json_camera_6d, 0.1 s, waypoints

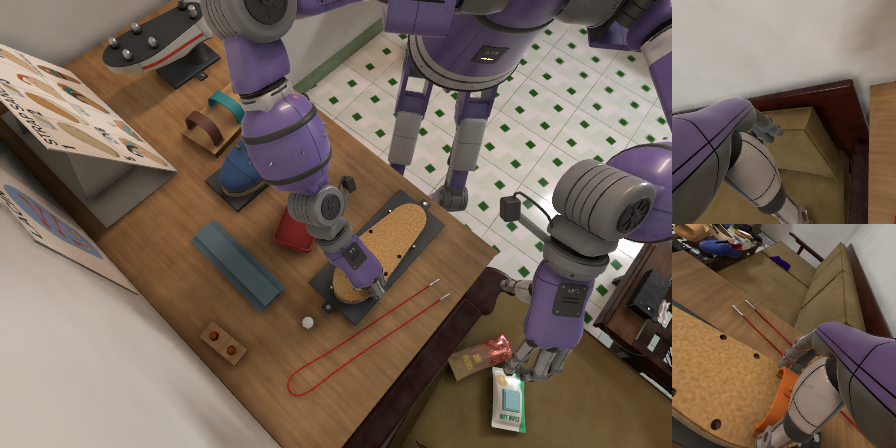R 46 101 789, -4 39 92, 73 64 -24, 73, tips 15 -1 125, 24 87 126, 6 87 125, -10 42 56. L 246 143 554, -5 38 92, 8 -92 38, 96, tips 15 12 123, 21 -106 124, 4 -106 125, -13 -107 122. Base. Camera 814, 5 -38 -92
{"right": {"position": [0.046, 0.101, 0.789], "rotation": [0.684, -0.662, 0.307, 0.729, 0.642, -0.237], "gripper": 0.073, "thumb": [0.015, -0.001, 0.125], "index": [0.024, 0.087, 0.126], "middle": [0.006, 0.087, 0.125], "ring": [-0.010, 0.042, 0.056]}, "left": {"position": [0.246, 0.143, 0.554], "rotation": [-0.996, -0.093, -0.013, 0.081, -0.919, 0.385], "gripper": 0.096, "thumb": [0.015, 0.012, 0.123], "index": [0.021, -0.106, 0.124], "middle": [0.004, -0.106, 0.125], "ring": [-0.013, -0.107, 0.122]}, "base": [0.000, 0.000, 0.000]}

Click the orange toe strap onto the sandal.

{"right": {"position": [0.045, 0.100, 0.789], "rotation": [0.685, -0.661, 0.307, 0.728, 0.642, -0.241], "gripper": 0.077, "thumb": [0.015, -0.005, 0.125], "index": [0.024, 0.088, 0.126], "middle": [0.006, 0.089, 0.125], "ring": [-0.010, 0.042, 0.056]}, "left": {"position": [0.245, 0.143, 0.555], "rotation": [-0.996, -0.093, -0.013, 0.081, -0.919, 0.385], "gripper": 0.096, "thumb": [0.015, 0.012, 0.123], "index": [0.021, -0.106, 0.124], "middle": [0.004, -0.106, 0.125], "ring": [-0.013, -0.107, 0.122]}, "base": [0.000, 0.000, 0.000]}
